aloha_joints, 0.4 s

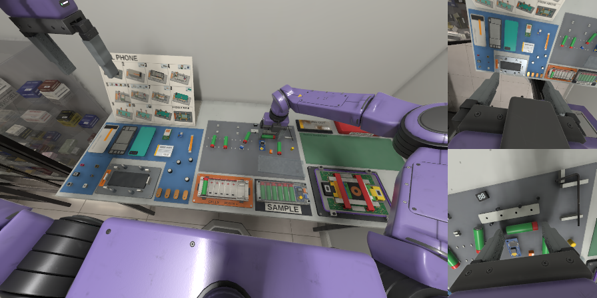R joints 109 26 53 83 90 77 23, 564 -148 828, 0 0 -100, 3 -100 0, 78. L joints 170 55 41 95 6 -143 84, 406 346 1199, 0 0 -100, 0 -100 0, 94. Torso joints 682. Base. Head 7 58. Camera 119 9 1383, 53 7 -85, 12 -99 0
[2.962, 0.956, 0.718, 1.652, 0.098, -2.493, 1.472, 1.00, 1.894, 0.458, 0.926, 1.448, 1.578, 1.344, 0.398, 0.83, 0.682, 0.000, 0.000, 0.000, 0.124, 1.011]

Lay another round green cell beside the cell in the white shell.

[2.962, 0.956, 0.718, 1.652, 0.099, -2.493, 1.472, 1.00, 1.890, 0.457, 0.926, 1.446, 1.577, 1.339, 0.401, 0.83, 0.682, 0.000, 0.000, 0.000, 0.124, 1.011]
